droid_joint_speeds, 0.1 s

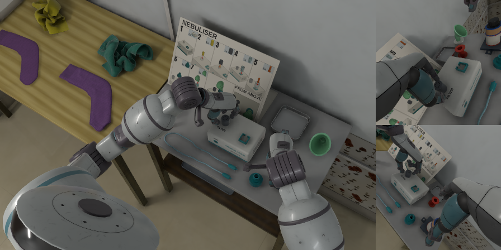R joints 72 35 -50 122 47 -85 31, 638 -13 1002, 0 0 -100, 82 58 0, 119, tips 21 -14 152, 30 130 154, 6 130 155. L joints 39 32 -9 117 37 -85 5, 671 252 900, 2 -1 -100, -94 34 -2, 22, tips 22 -28 153, 22 -88 155, 9 -54 91. Torso joints 480. Base. Camera 170 -289 2220, 26 41 -88, 74 -66 -9

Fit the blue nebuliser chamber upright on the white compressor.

[0.00, 0.00, 0.00, 0.00, 0.00, 0.00, 0.00, 0.00, 0.000, 0.000, 0.000, 0.000, 0.000, 0.000, 0.000, 0.000, 0.000, 0.02, 0.09, 0.11, 0.10, 0.14, -0.12, 0.02, 0.71, 0.002, 0.022, 0.000, -0.001, -0.019, 0.000, 0.000, 0.000, 0.000, 0.000, 0.000, 0.000, 0.00]
